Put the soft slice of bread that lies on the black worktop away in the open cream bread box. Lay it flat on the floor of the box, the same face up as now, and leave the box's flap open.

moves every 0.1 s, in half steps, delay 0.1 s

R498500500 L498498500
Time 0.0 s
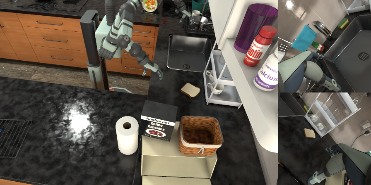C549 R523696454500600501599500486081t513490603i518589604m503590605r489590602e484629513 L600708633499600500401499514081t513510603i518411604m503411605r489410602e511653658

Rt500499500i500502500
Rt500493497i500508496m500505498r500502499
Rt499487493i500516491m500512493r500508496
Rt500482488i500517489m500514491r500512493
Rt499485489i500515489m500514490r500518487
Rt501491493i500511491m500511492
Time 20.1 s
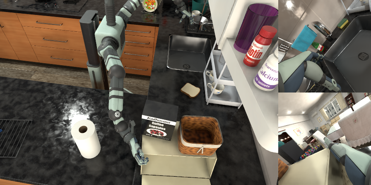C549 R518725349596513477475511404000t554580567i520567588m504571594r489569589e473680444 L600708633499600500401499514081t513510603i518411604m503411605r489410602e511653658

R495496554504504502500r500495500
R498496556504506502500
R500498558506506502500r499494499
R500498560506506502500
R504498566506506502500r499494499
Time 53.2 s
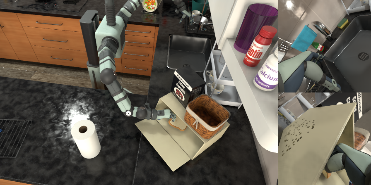C549 R555745415567574506575434494005t513529604i518545605m503547605r490541602e461685440 L600708633499600500401499514081t513510603i518411604m503411605r489410602e511653658

R518498507
hold
hold
hold
hold
hold
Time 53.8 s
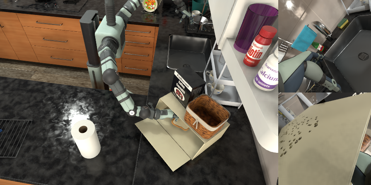C549 R559745416567574505575434494005t513529604i518545605m503547605r490541602e464686440 L600708633499600500401499514081t513510603i518411604m503411605r489410602e511653658

hold
R496494502
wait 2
R498498502498500500500
hold
Ri499500500
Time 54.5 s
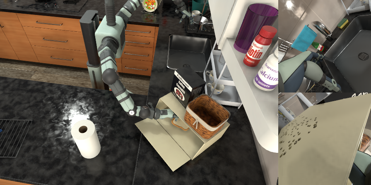C549 R559745416567574504575434494005t513529604i518545605m503547605r490541602e464685440 L600708633499600500401499514081t513510603i518411604m503411605r489410602e511653658

R498500502t500498500i500504500m500504500r499506500
R498502502t500494500i500510500m500508500r499512501
R500500502t500492500i500511500m500510500r500515500
Ri500509500
R502496502r500507499
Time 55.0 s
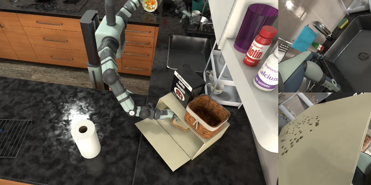C549 R559746415567574504575434495016t513524604i518553605m503554605r489551603e465686440 L600708633499600500401499514081t513510603i518411604m503411605r489410602e511653658

R496494502
R484494503
R472494502
R464494500
R456492501
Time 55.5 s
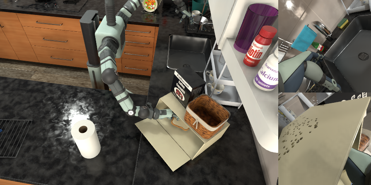C549 R556745416567574504575434495024t513521604i518558605m503558605r489558602e463685440 L600708633499600500401499514081t513510603i518411604m503411605r489410602e511653658

R450488501
R442480502
R434472502
R428464503500502500500e497442516
R422458505498506504500e510430523
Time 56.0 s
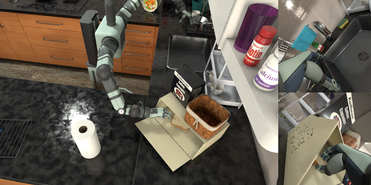C549 R543741416567574505575434495024t513521604i518558605m503558605r489558602e456677441 L600708633499600500401499514081t513510603i518411604m503411605r489410602e511653658

R420454509497510508500
R419450513497514514500
R421450515495518516500
R429454517495518516500
R443462514497516514500
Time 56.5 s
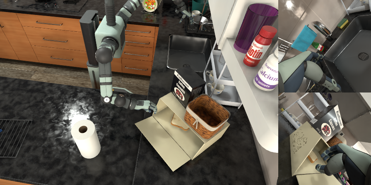C549 R522729418560580496579440488024t513521604i518558605m503558605r489558602e458655451 L600708633499600500401499514081t513510603i518411604m503411605r489410602e511653658

R463474510497512510500
R478486505498506506500
R488494503
R494498500500500502500
R498500502
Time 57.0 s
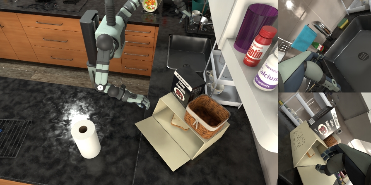C549 R512723420552585489583447482024t513521604i518558605m503558605r489558602e458645459 L600708633499600500401499514081t513510603i518411604m503411605r489410602e511653658

hold
R503500508
R507504520500500504500
R516510537501502508500
R528518558501506512500
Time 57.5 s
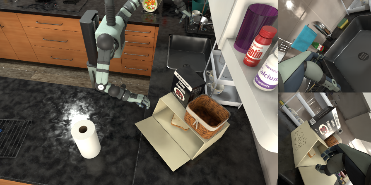C549 R513724421551585489584448482024t513521604i518558605m503558605r489558602e460644460 L600708633499600500401499514081t513510603i518411604m503411605r489410602e511653658

R537524576503506514500e563478544
R544526585503506516500e590484558
R548528589503508516500e595488570
R556530587505508514500e587494577
R561528578507506510500e583502581
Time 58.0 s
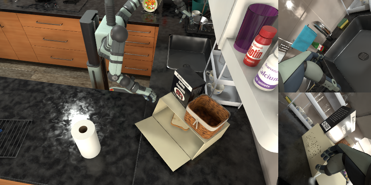C549 R522730438540591488588459476024t513521604i518558605m503558605r489558602e478639473 L600708633499600500401499514081t513510603i518411604m503411605r489410602e511653658

R569524570506504506500e580510585
R574522561506506504500e565510584
R578520555508506501500e558516585
R579516551508506497500
R581518549508506497500
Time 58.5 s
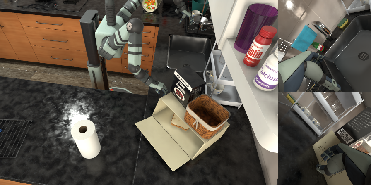C549 R543738459533594492589467468024t513521604i518558605m503558605r489558602e497641495 L600708633499600500401499514081t513510603i518411604m503411605r489410602e511653658

R581518549508504497500
R581518549510504497500
R577516543508508497500e521524545
R572514535502514498500e512514525
R560508522494520496500e509512515
